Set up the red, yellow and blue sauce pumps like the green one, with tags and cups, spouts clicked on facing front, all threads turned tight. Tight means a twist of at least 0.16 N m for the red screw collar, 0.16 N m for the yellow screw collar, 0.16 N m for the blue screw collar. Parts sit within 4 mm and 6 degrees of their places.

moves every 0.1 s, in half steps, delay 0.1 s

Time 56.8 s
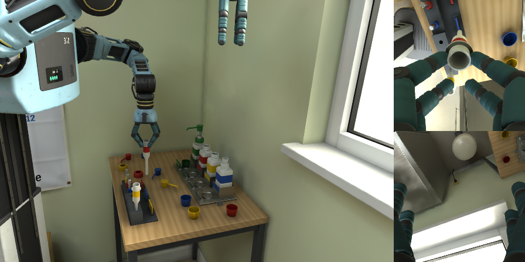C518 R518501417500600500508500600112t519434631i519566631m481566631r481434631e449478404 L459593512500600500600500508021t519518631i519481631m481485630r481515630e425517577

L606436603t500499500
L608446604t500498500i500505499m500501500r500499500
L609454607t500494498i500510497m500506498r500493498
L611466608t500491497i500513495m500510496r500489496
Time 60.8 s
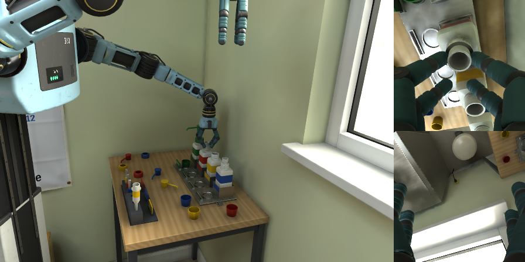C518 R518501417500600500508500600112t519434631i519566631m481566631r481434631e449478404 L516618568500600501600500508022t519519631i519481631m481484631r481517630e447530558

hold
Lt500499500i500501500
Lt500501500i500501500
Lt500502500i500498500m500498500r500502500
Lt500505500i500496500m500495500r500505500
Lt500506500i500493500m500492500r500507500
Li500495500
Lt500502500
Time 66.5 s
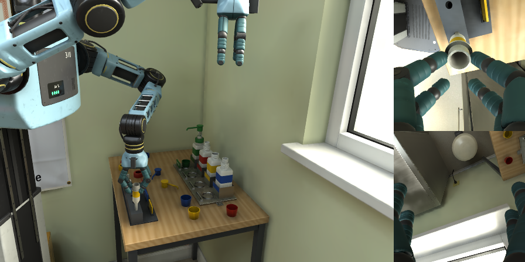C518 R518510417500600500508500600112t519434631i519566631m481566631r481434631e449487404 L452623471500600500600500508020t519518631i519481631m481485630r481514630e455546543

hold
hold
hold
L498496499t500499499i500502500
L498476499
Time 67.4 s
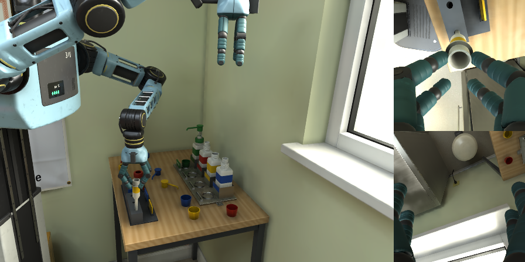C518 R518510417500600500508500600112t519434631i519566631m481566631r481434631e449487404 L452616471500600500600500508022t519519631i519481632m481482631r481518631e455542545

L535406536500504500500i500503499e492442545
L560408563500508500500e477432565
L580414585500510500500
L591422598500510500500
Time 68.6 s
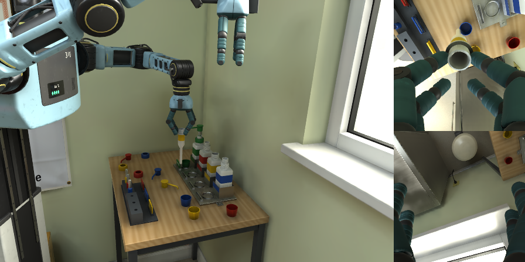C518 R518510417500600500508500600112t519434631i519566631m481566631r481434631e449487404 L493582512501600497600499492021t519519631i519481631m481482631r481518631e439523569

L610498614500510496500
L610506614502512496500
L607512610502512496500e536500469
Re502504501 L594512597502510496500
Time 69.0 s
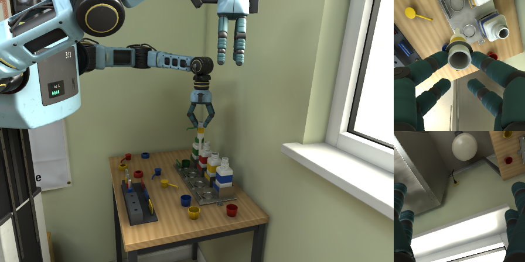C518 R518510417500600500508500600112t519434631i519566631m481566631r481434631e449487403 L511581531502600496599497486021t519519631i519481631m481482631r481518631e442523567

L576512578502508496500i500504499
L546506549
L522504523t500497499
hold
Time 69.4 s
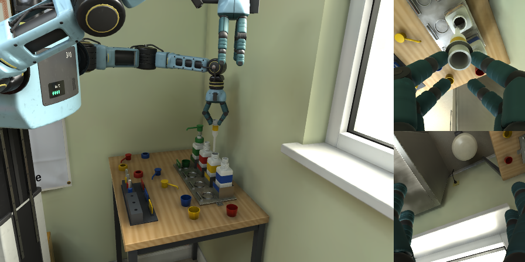C518 R518510417500600500508500600112t519434631i519566631m481566631r481434631e449487403 L523583544503600496598497482021t519519631i519481631m481482631r481518631e446523563

hold
Li500505498
hold
hold
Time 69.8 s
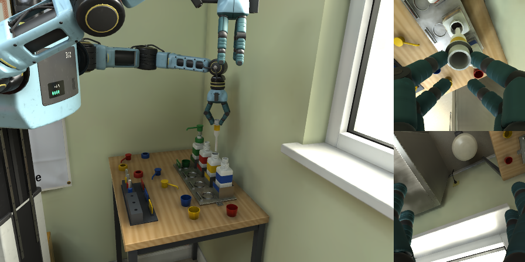C518 R518510417500600500508500600112t519434631i519566631m481566631r481434631e449487404 L523583544503600497598496482021t519518631i519481631m481482631r481518631e447523563

L496512498
L496528500
L496540500502500501500
L496548498i500505499
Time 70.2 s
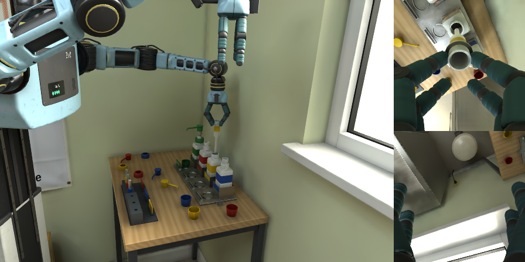C518 R518510417500600500508500600112t519434631i519566631m481566631r481434631e449487404 L524586544503600497598496482021t519518631i519481631m481482631r481518631e447525562

L496560498
L496574498
L496586498
L496592498
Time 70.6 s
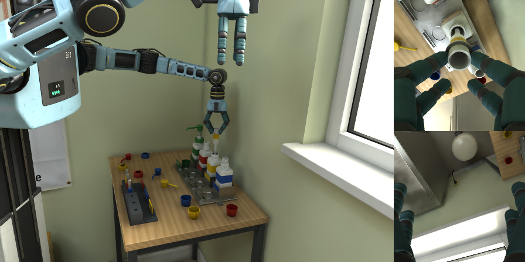C518 R518510417500600500508500600112t519434631i519566631m481566631r481434631e449487404 L523597544502600497598497482021t519518631i519481631m481482631r481518631e448529561

L496592498
L496588498
L495576497
L496560495
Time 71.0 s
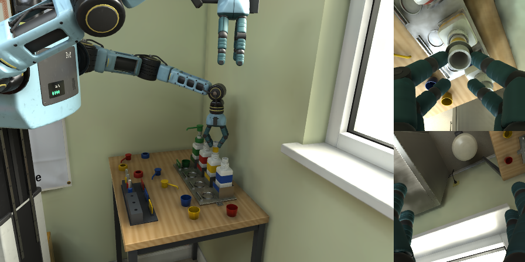C518 R518510417500600500508500600112t519434631i519566631m481566631r481434631e449487404 L524612544502600497598497482021t519518631i519481631m481482631r481518631e449535557

L496536495
hold
L496502498
hold
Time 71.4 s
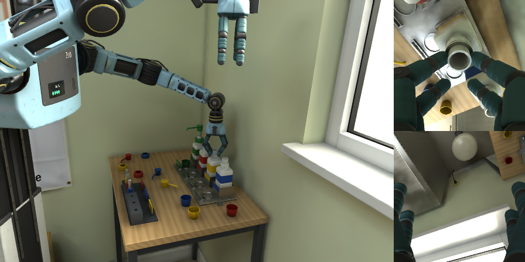C518 R518510417500600500508500600112t519434631i519566631m481566631r481434631e449487404 L523618544503600497598497482020t519518631i519482631m481482631r481518631e450537556

hold
hold
Lt500505499i500497499m500493500r500507500
Lt500507499i500496499
Lt500507500i500495500
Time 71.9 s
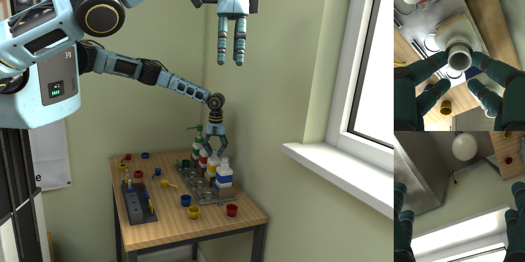C518 R518510417500600500508500600112t519434631i519566631m481566631r481434631e449487404 L523618544503600497598497482023t519520631i519481631m481479631r481521631e450537556

Li500495500
L496486498t500501501i500496501
L496464498
L483442502500488500500t500504500i500494500m500495500r500505500
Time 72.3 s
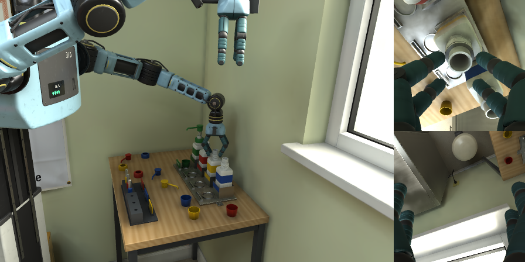C518 R518510417500600500508500600112t519434631i519566631m481566631r481434631e449487404 L523618544503600497598497482034t519526631i519476631m481475631r481525631e450536557

L461424509500470500500i500495500
L427438523500448500500m500496500
L393476536500430500500
L366518545501418503500
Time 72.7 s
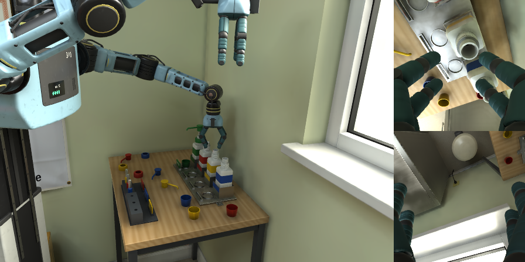C518 R518510417500600500508500600112t519434631i519566631m481566631r481434631e449487404 L517608546504600498600496500042t519530631i519471631m481471631r481529631e440531567

L353544547501412503500
L349554547498410504500
L349556547498410504500
L349556547498412504500
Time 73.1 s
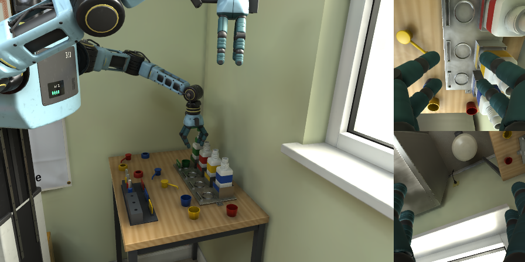C518 R518510417500600500508500600112t519434631i519566631m481566631r481434631e449487404 L494614554504600500588497546043t519530631i519471631m481471631r481530631e423529578

L348554549498412504500
L350554550499412502500
L350554550499412502500
L351554548499412502500e425472510
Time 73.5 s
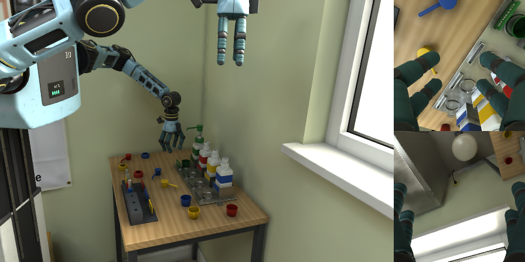C518 R518510417500600500508500600112t519434631i519566631m481566631r481434631e449487404 L470623562503600501555498583043t519530631i519471631m481470631r481530631e407523582

Re501502503 L351554548498412504500e430474504
L353554547498412504500
L352554549498412504500
L351554546499412502500
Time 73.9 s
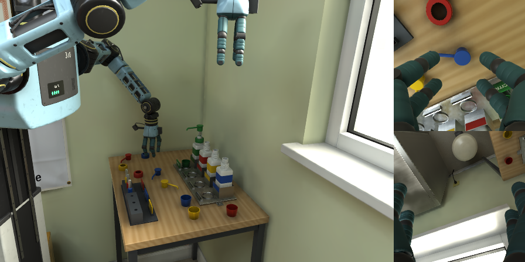C518 R518510417500600500508500600112t519434631i519566631m481566631r481434631e449487404 L446633571501600501508499600043t519530631i519471631m481470631r481530631e396519582

L351554548499412502500
L361550545499418502500
L379542540500430500500
L413530529500450500500
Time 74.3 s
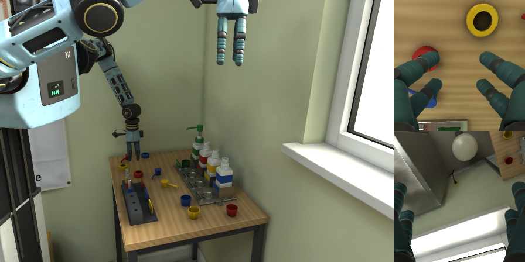C518 R518510417500600500508500600112t519434631i519566631m481566631r481434631e449487404 L423642579500600500461500592043t519530631i519471631m481470631r481530631e392517582

L449516516500470500500
hold
hold
hold
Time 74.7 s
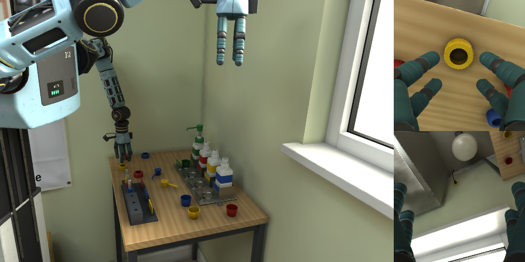C518 R518510417500600500508500600112t519434631i519566631m481566631r481434631e449487404 L414645582500600500445500584043t519530631i519471631m481470631r481530631e391517582

hold
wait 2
L497522494
L495544493
L495560493
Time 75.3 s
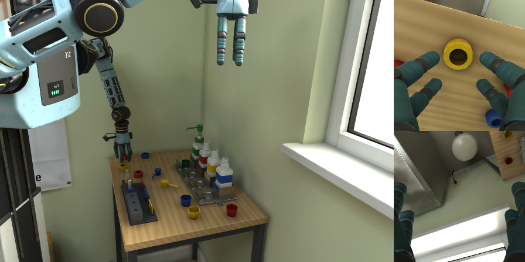C518 R517510417500600500508500600112t519434631i519566631m481566631r481434631e449487404 L414646581500600500445500584043t519530631i519471631m481470631r481530631e394519582

L497556496t500495500i500505500m500505500r500495500
L497540496
L497524496m500505500
Lt500495500i500505500m500505500r500495500
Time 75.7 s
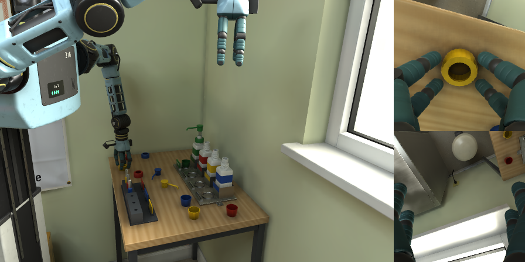C518 R518511417500600500508500600112t519434631i519566631m481566631r481434631e449487404 L414655581500600500445500584035t519526631i519474631m481474631r481526631e401525582

Lt500495500i500505500m500505500r500495500
Lt500499500i500501500m500501500r500499500
Lt500496499i500506498m500507498r500494498
Lt500492497i500513496m500514495r500487496
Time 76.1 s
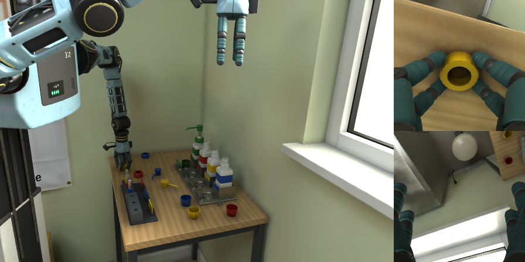C518 R518510417500600500508500600112t519434631i519566631m481566631r481434631e449487404 L414656581500600500445500584028t519522631i519478631m481478631r481523631e402525582

Lt500487496i500520493m500521493r500480493
Li500518494m500518494
Lm500517494
L497490496i500516494
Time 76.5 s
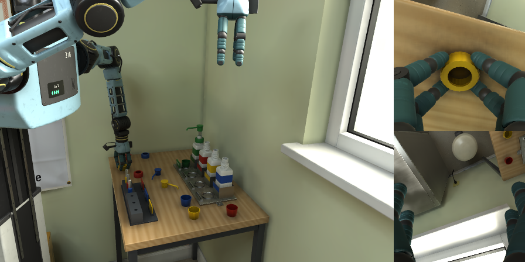C518 R518510417500600500508500600112t519434631i519566631m481566631r481434631e449487404 L414656581500600500445500584022t519519630i519481630m481481630r481520630e402525582

L502480496e489484503
Re502502501 L525454491500498500500e478466502
L555432481500496500500
L593422470500494500500
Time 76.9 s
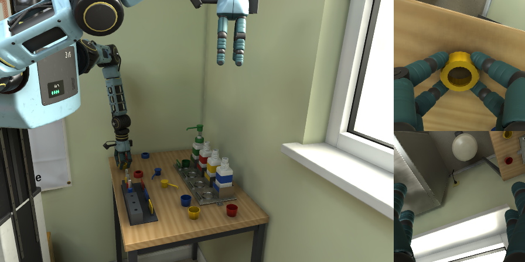C518 R518510417500600500508500600112t519434631i519566631m481566631r481434631e449487403 L416652581500600500444500583022t519519630i519481630m481481630r481520630e398521582

L621424460500492500500
L637432454498490499500
L646434455498488499500
L647436453498488499500t499492497m500515494r500485494
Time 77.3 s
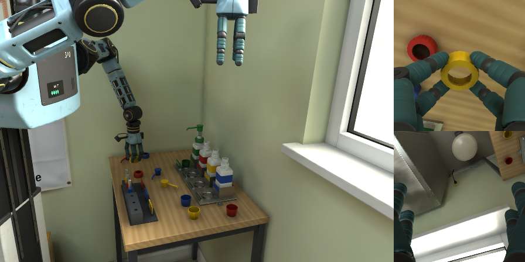C518 R518510417500600500508500600112t519434631i519566631m481566631r481434631e449487403 L435640575500600500441500580021t519519630i519481630m481482630r481519630e398519582

L646436455501490498500i500515495r500485495
L646436455501490498500
L646434455501490498500
L647434453500488500500t499491497i500516494r500484494
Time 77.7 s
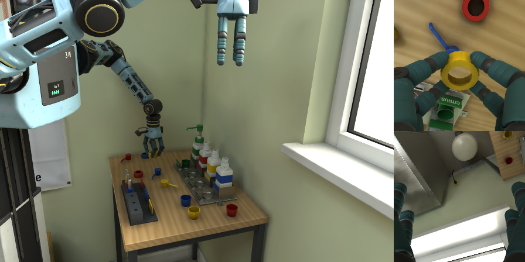C518 R518510417500600500508500600112t519434631i519566631m481566631r481434631e449487403 L459630568500600500436500577021t519519630i519481630m481482630r481519630e406523582

L645436452500488500500
L647436453501490498500
L644436454501490498500
L644434454501490498500e607522455
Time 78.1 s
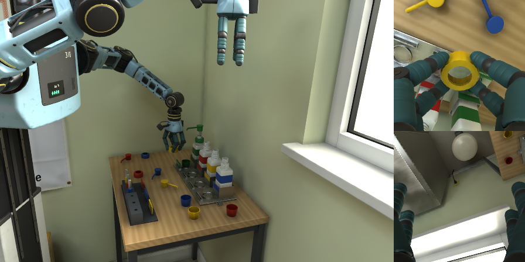C518 R518510417500600500508500600112t519434631i519566631m481566631r481434631e449487403 L484620560499600500431500572021t519519630i519482630m481482630r481519630e420529578

L644434454501488498500e613514444
L646434455501488498500
L643436455501490498500
L625444460501492498500
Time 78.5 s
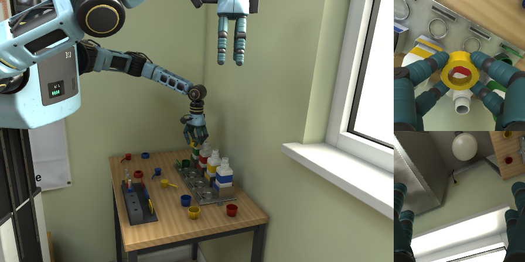C518 R518510417500600500508500600112t519434631i519566631m481566631r481434631e449488404 L508609553499600500427499568021t519519630i519482630m481482630r481519630e439531568

L602454465501492498500
L562470476
L529484488
hold
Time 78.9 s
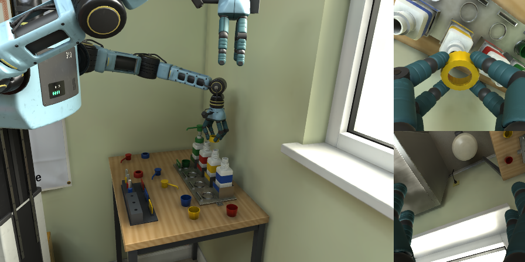C518 R518510417500600500508500600112t519434631i519566631m481566631r481434631e449488404 L524602548499600500424499565021t519519630i519482630m481482630r481519630e450531558

hold
hold
L496498498501500498500
hold
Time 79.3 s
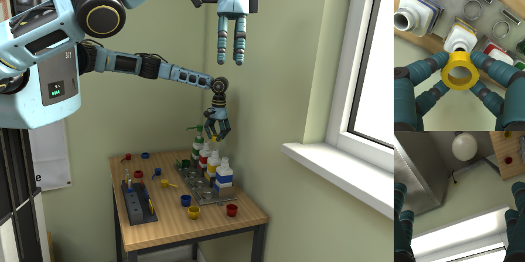C518 R518510417500600500508500600112t519434631i519566631m481566631r481434631e449488404 L525602548500600500424500565021t519519630i519482630m481482630r481519630e450531558

Li501516494m501516494r501483494
hold
L496510498i501516494m501515494r501483494
L496534500i501516494m501515494r501484494
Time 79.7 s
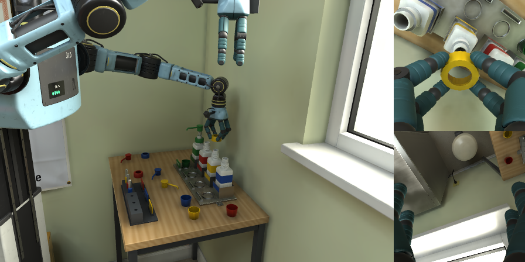C518 R518510417500600500508500600112t519434631i519566631m481566631r481434631e449488404 L525602548500600500424500565021t519519630i519482630m481482630r481519630e449531558

L496554498i501516494m501515494r501484494
L498564499501500498500i501516494m501515494r501484494
L498560499i501516494m501515494r501484494
L496552498i501516494m501515494r501484494
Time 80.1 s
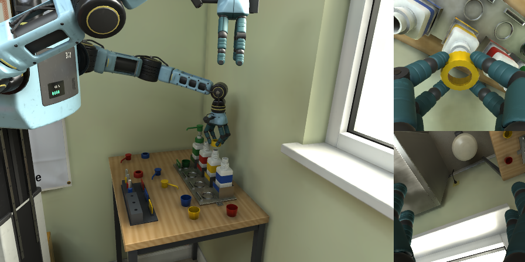C518 R518510417500600500508500600112t519434631i519566631m481566631r481434631e449488404 L525611548500600500424500565021t519519630i519482630m481482630r481519630e451535556

L496536500i501516494m501515494r501484494
Li501516494m502515494r501484494
Li502516494m502515494r502484494
Li502516494m502515494r502484494
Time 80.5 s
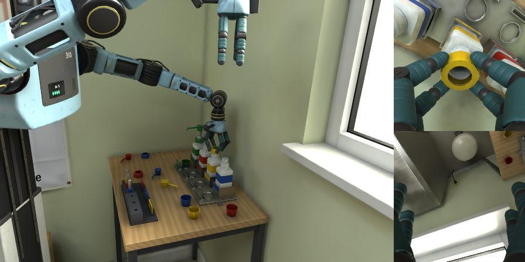C518 R518510417500600500508500600112t519434631i519566631m481566631r481434631e449488404 L525617548501600500424500565021t519519630i519482630m481482630r481519630e451538554

Li502516494m502515494r502484494
Li502516494m502515494r502484494
Li502516494m502515494r502484494
Li502516494m502515494r502484494
Li502516494m502515494r502484494
L495496497i502516494m502515494r502484494
Li502516494m502515494r502484494
Li502516494m502515494r502484494
Li502516494m502515494r502484494
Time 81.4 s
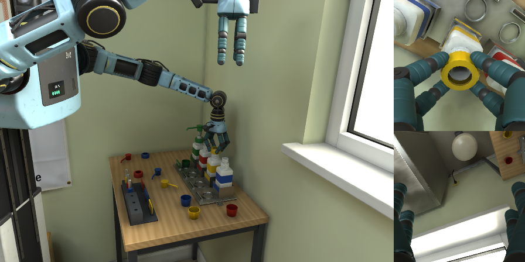C518 R518510417500600500508500600112t519434631i519566631m481566631r481434631e449488404 L525617548501600500424500565021t519519630i519482630m481482630r481519630e451537555

Li502516494m502515495r502484494
Li502516494m502515495r502484494
Li502516494m502515495r502484494
L497498496i502516494m502515494r502484494
L497500496t498492498i502516494m502515494r502484494
L497504496i502515494m502515494r502484494
L496510498i502515494m502514494r502484494
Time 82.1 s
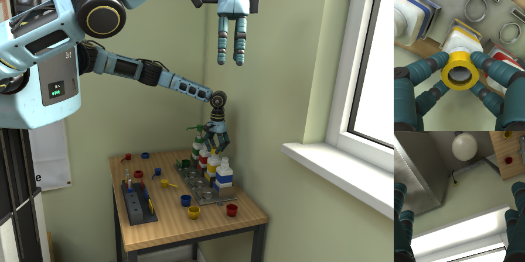C518 R518510417500600500508500600112t519434631i519566631m481566631r481434631e449488404 L525617548501600500424500565021t519519630i519482630m481482630r481519630e451538554

L496512498i502514494m502514494r502485494
L496514498t499493498i502513495m502513495r502486495
Li502513496m502512496r502486495
Li502513496m502512496r502486495
